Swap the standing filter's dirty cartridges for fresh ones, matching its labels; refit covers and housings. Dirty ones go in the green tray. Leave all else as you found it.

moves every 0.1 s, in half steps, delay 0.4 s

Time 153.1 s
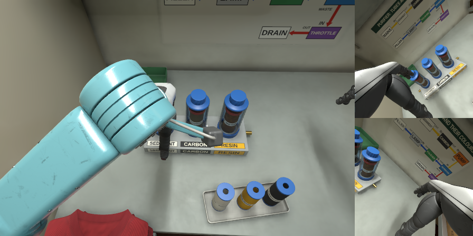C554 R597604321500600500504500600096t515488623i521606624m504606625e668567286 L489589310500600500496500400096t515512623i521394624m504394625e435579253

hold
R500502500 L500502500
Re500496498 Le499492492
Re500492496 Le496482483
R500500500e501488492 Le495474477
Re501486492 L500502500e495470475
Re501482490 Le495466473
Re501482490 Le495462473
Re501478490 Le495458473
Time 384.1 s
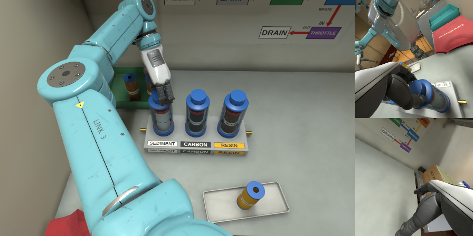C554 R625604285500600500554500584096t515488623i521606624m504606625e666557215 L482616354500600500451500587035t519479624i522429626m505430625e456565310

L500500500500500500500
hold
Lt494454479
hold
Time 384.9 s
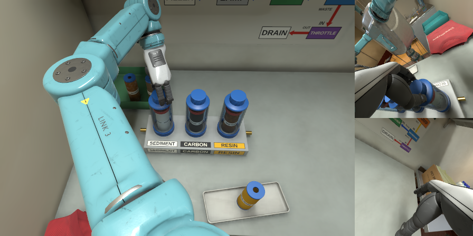C554 R625604285500600500554500584096t515488623i521606624m504606625e666557215 L482616354500600501461500592034t521479624i521428625m504431625e458564311

L494500497i500499500
Lt500501500i501498500m500499500
Lt500501500i501498500m500498500
Lt500503499i500496500m500497500
Lt497508499i500492500m500490500
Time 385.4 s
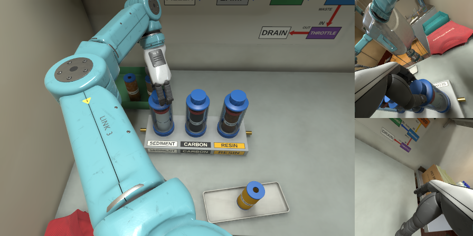C554 R625605285500600500554500584096t515488623i521606624m504606625e666557215 L482616354500600500460500592036t521480624i521428626m504430625e458564312

Lt496509500i499489500m500486500
Lt496506500i500493500m500491500
Lt497502500i500498499m500497500
L500498500i500501500
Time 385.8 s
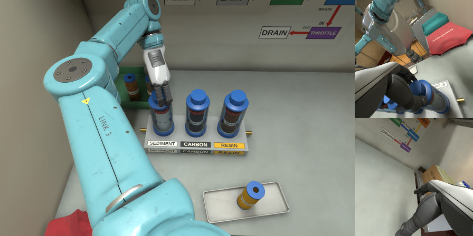C554 R625604285500600500554500584096t515488623i521606624m504606625e666557215 L482616354500600500461500592041t521482625i522425626m504428625e458564311

L500488500t499499500
L500474500e496482498
L502458500500496500500e494466497
L506444501500492498500e494460497
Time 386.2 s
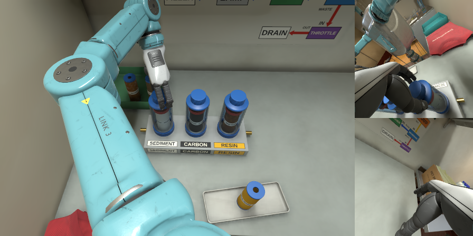C554 R625604285500600500554500584096t515488623i521606624m504606625e666557215 L481616354499600500461500592060t517491624i521415626m504416625e458564311

L520440499500482500500e494470497
L543446497500474500500e495480495
L567466496500466500500e498492500
L585482495500464500500t499502500i500498499m500498500e500496500
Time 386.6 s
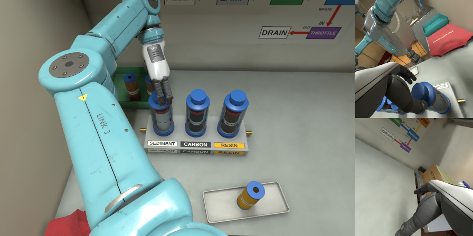C554 R625604285500600500554500584096t515488623i521606624m504606625e666557215 L482611354499600500460500592058t516490624i521416626m504416625e458560311

L594496494500462498500e502498502
L594504494500462498500i500499500
L594512494500462498500
L596516494500462498500
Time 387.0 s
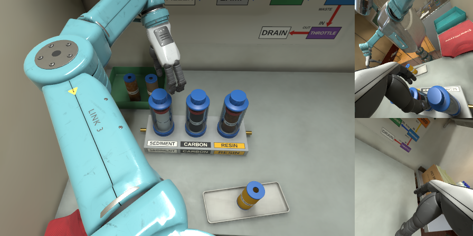C554 R625605285500600500554500584096t515488623i521606624m504606625e666557215 L490600353499600500445500583058t516490624i521416626m504416625e457556311

L595516496500462498500
L591516495500464498500
L585516495500466498500
L575516495500470498500
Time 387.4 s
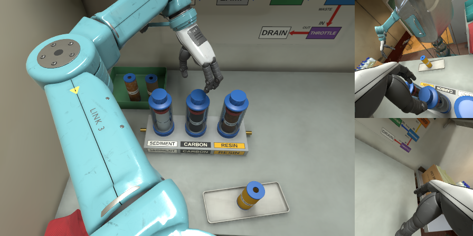C554 R625604285500600500554500584096t515488623i521606624m504606625e666557215 L510600352499600500424499565062t515491624i521415625m504415625e458556311

L553514497500478500500e511498505
L531510498500486500500
L512506500
hold
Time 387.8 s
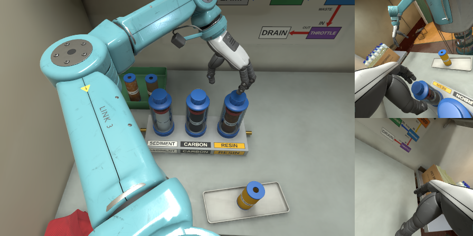C554 R625604285500600500554500584096t515488623i521606624m504606625e666557215 L529603351500600500409500542062t515491624i521415625m504414625e461557313

hold
hold
hold
L500508502
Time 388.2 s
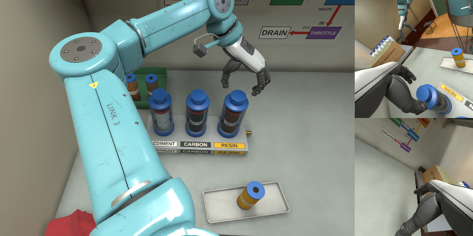C554 R625604285500600500554500584096t515488623i521606624m504606625e666557215 L537605350499600499405500531062t515491624i521415625m504414625e463557314

L502518502t500496500i500503500m500503500
L502532502t500495500i500505500m500505500
L502542500m500505500
L500536500t500495500m500501500
L500524500t501486499i500508499m500504499
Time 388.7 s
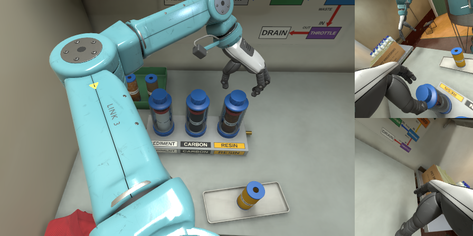C554 R625604285500600500554500584096t515488623i521606624m504606625e666557215 L537607350500600500405500532061t515491624i521415625m504415625e463557314

L500514500t500497500i500505500m500505500
L500508500t500494500i500508500m500510500
Lt499503501i500504501m500511501
Li500499500m500511500
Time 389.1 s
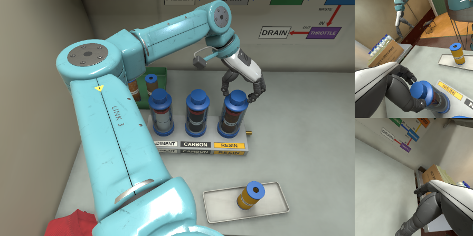C554 R625604285500600500554500584096t515488623i521606624m504606625e666557215 L537614350500600500405500532051t515485624i521420625m504419625e463560315

Lt500492499i500506499m500501499
Lt502473493i499517496m500506497
L498500502500496500500t504458484i499527491m501512494
L500500502500476500500t503465488i499524493m501512496
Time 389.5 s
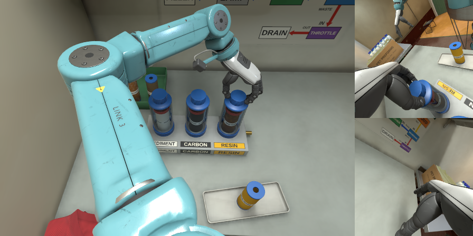C554 R625604285500600500554500584096t515488623i521606624m504606625e666557215 L538615350500600500405500532039t515482625i521426626m504428626e464561315

L500500502500452500500t503468489i499523493
L500500502502430500500t506464486i498525491m500513495
L500500502502416500500t510458482i498529489m500516494
L500498504500412498500t513458482i497528490e461482475
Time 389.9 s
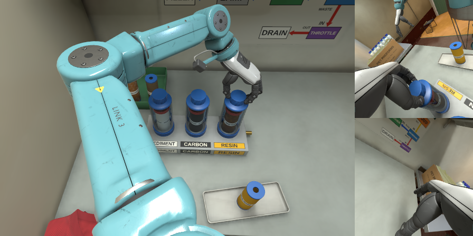C554 R625604285500600500554500584096t515488623i521606624m504606625e666557215 L537616350500600499404500529035t515478624i522428625m504429625e463561315

L498498504500414498500t514458482
L498498502500416500500
L500500500500414500500
L500500500500412500500t505469489i499522493m500510496e513514510
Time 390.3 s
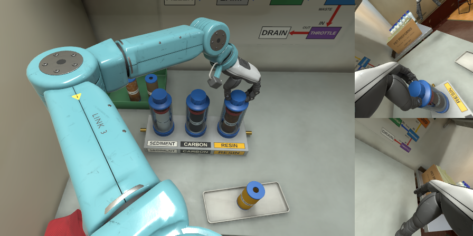C554 R625604285500600500554500584096t515488623i521606624m504606625e666557215 L538616350499600500402499478034t508478623i524430625m505428625e455559310

L500500500500408500500t500491498i500507499m500503499
L500500500500404500500t498501500i501500500m500499500
L500500500500402500500t498501500i500499500m501498500e568500539
L500500500500400500500t499500500
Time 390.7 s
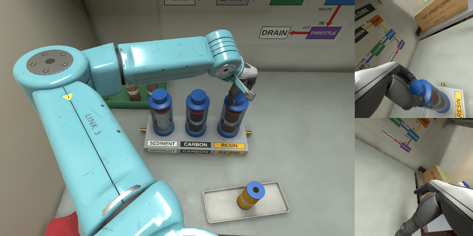C554 R625604285500600500554500584096t515488623i521606624m504606625e666557215 L537615351500600500433500425034t516478624i521427625m504429625e452558308

L500498500500400500500
L502500498500404500500t502498500i500501500
L502500498500420502500t501499500i500501500
L502500500500438502500t500501500i500499500e557494515
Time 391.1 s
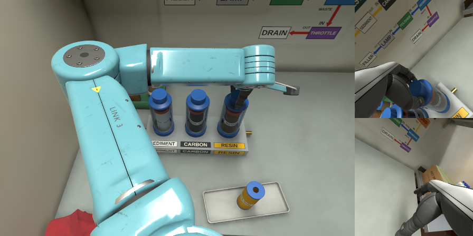C554 R625605285500600500554500584096t515488623i521606624m504606625e666557215 L537615351500600500497500400039t513481624i522426626m504427625e462560314

L500502500500464500500i500498500m500499500
L500500500500492500500t500502500i500497500m500498500e508488501
L500500500498526500500t500503500i500497500m500497500e480488496
L500500500500556500500t501505500i500496500m500495500
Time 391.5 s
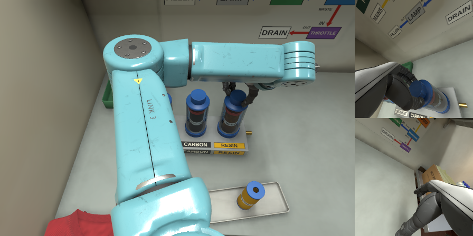C554 R625604285500600500554500584096t515488623i521606624m504606625e666557215 L537615350500600500553500415040t513481624i522426626m504427625e478562320

L498502500500582500500t501503500
L500500500500598500500t501502500m500497500
L500500498500602500500
L500500498500604500500t501500500i499500500
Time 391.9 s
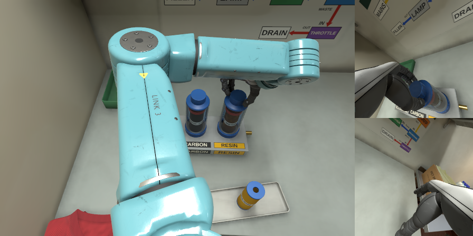C554 R625605285500600500554500584096t515488623i521606624m504606625e666557215 L537615351500600500555500416045t513484624i522422626m504424625e481559321

L500500500498604500500
L498500500498602498500
L498498502500594498500
L500498502500588498500
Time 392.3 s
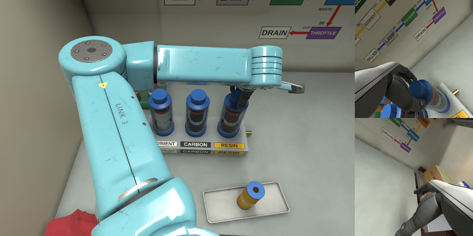C554 R625604285500600500554500584096t515488623i521606624m504606625e666557215 L537615350500600500488500401051t514486624i522420626m504421625e464559315

L502498502500582498500
L500500502500580498500
L500500502500582500500e524498517
L500500500500588500500
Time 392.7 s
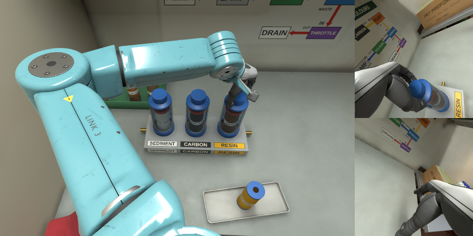C554 R625604285500600500554500584096t515488623i521606624m504606625e666557215 L537615350499600500431499428051t515486624i521420626m504420625e453559308

L502500500500596500500
L502502498500600500500
L502500498500604500500
L500500500500604500500e594504536
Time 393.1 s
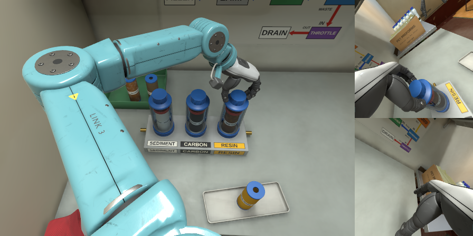C554 R625604285500600500554500584096t515488623i521606624m504606625e666557215 L537615351500600500401499488051t515486624i521420626m504420625e454559309

L500500500500604500500
L500500500502604500500e606492525
L500500500502602502500t500498500i500502500m500502500
L500498502502588502500t500495500i500505500m500504500
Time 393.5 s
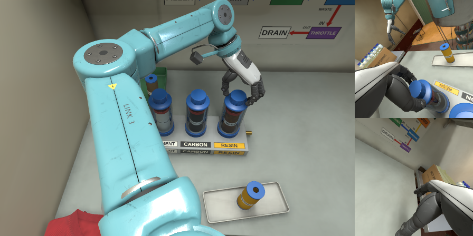C554 R625604285500600500554500584096t515488623i521606624m504606625e666557215 L537615350500600500413500550051t515486624i521420626m504420625e468561317

L500500500502570502500i500505500m500504500
L500502500502544502500t500495500i500505500m500504500
L500502500502516502500t500500501i500504500m500504500
L500500502502480502500t501492499i500506499m500502500
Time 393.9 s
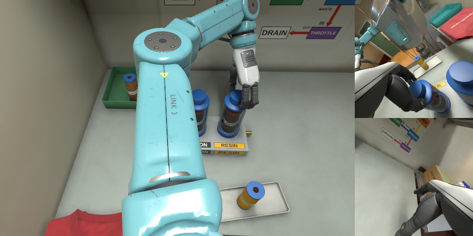C554 R625604285500600500554500584096t515488623i521606624m504606625e666557215 L538615350501600499479501598049t515485624i521421626m504421625e490561322

L498500502500450500500t502477495i500513497m500505499e460496499
L498500500500424500500t503467489i499520494m500508497
L500500500500406500500t503473492i499517495m500507497
L500500500500398500500t503476494m500509498
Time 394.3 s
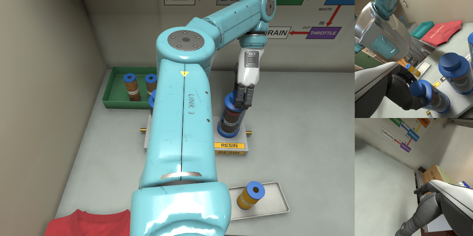C554 R625604285500600500554500584096t515488623i521606624m504606625e666557215 L538615350500600500503500600041t515483625i521427626m504427625e498561323

L500498500500396498500t503479495i499515497m500507499e391494472
L500498500500396498500t503482496i499513497m500506499
L500500500500396498500t502486497i499510498m500504499
L500500500500398500500t502490498i499508498m500503499
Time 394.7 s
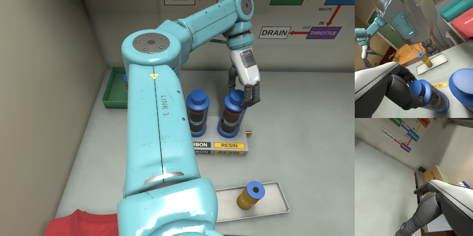C554 R625604285500600500554500584096t515488623i521606624m504606625e666557215 L537615351499600500447500585036t514478624i521428625m504427624e485561322

L500500502500400500500t501493499i500507499m500502500
L500500502500406498500t502492499
L500498500500414498500t501490499i500509499m501503500
L500500500498418498500t501489498m501504499e481486488
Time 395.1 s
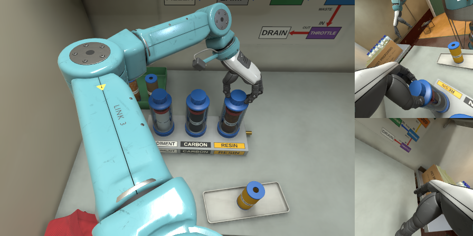C554 R625604285500600500554500584096t515488623i521606624m504606625e666557215 L537615350499600500406499534037t515479624i521427625m504428625e464560315

L500500500498418500500
L498500500500418500500t502491499i499507499m500503499
L500500500500410500500t502493499i499506499e517512512
L500500500500402500500t503494499
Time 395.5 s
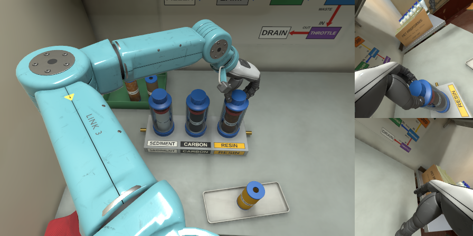C554 R625604285500600500554500584096t515488623i521606624m504606625e666557215 L537615350500600500408500460037t515480624i522427626m504427625e453558308

L500500502500396500500i499506499m500503499
L500500502500394500500t502495499
L500500500500394500500t501493499i499507499e588500541
L500500500500394502500t501492499e594494538
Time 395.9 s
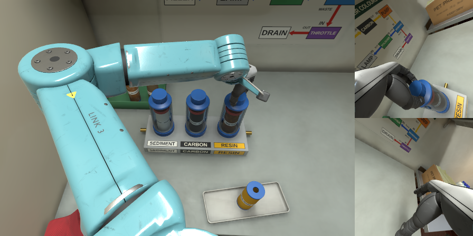C554 R625604285500600500554500584096t515488623i521606624m504606625e666557215 L537615350500600500450500414038t515479624i522427626m504427625e454557309

L500500500500406502500t501496500i500503500m500501500
L500500498500424502500t501500500i500499500m500499500
L498500498498452502500t501501500i500498500
L498500498498480502500t500502500i500498500m500498500
